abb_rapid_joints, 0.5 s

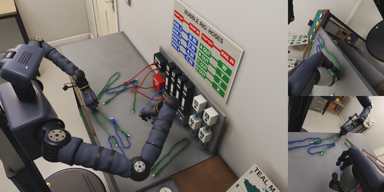R joints 73 47 -60 85 113 -95 -79, 517 -215 156, 8 4 -100, -45 89 0, 11, tips 17 28 107, 17 65 108, 7 44 74, -10 40 66, -21 39 59. L joints 87 67 -115 131 90 -32 -58, 359 148 18, 30 -9 -95, 28 96 0, 0, tips 15 -40 125, 16 -54 126, 6 -45 63, -10 -43 56, -22 -42 51. Torso joints 674. Base. Camera 48 -873 1157, 39 59 -71, 84 -55 0
T_ROB_R: MoveAbsJ [72.8,47.3,-60.4,85.0,113.2,-94.6,-79.1], vmax, fine, tool0;
T_ROB_R: g_MoveTo 11.4;
T_ROB_R: Set_thumb [17.0,28.2,106.6];
T_ROB_R: Set_index [17.4,65.4,108.0];
T_ROB_R: Set_middle [6.6,43.9,73.7];
T_ROB_R: Set_ring [-10.1,40.0,66.1];
T_ROB_R: Set_little [-21.2,39.5,59.2];
T_ROB_L: MoveAbsJ [87.2,67.1,-114.8,130.9,90.3,-32.5,-57.8], vmax, fine, tool0;
T_ROB_L: g_MoveTo 0.0;
T_ROB_L: Set_thumb [14.9,-40.1,125.0];
T_ROB_L: Set_index [16.1,-54.2,126.3];
T_ROB_L: Set_middle [6.4,-44.9,62.9];
T_ROB_L: Set_ring [-9.7,-42.7,55.8];
T_ROB_L: Set_little [-21.8,-41.9,51.1];
Set_torso [674.0];
Set_base [0.0,0.0,0.0];

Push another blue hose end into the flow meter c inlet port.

T_ROB_R: MoveAbsJ [72.8,47.3,-60.4,84.9,113.1,-94.6,-79.1], vmax, fine, tool0;
T_ROB_R: Set_thumb [17.0,28.2,106.7];
T_ROB_R: Set_index [17.3,65.2,108.0];
T_ROB_R: Set_middle [6.6,43.9,73.3];
T_ROB_R: Set_ring [-10.2,40.0,65.9];
T_ROB_R: Set_little [-21.5,39.9,58.9];
T_ROB_L: MoveAbsJ [86.0,76.8,-112.4,127.2,104.6,-38.0,-78.3], vmax, fine, tool0;
T_ROB_L: g_MoveTo 0.4;
T_ROB_L: Set_thumb [16.0,-52.2,121.0];
T_ROB_L: Set_index [18.1,-40.0,121.3];
T_ROB_L: Set_middle [6.5,-44.1,63.4];
T_ROB_L: Set_ring [-9.8,-42.9,55.7];
T_ROB_L: Set_little [-21.2,-41.1,51.8];
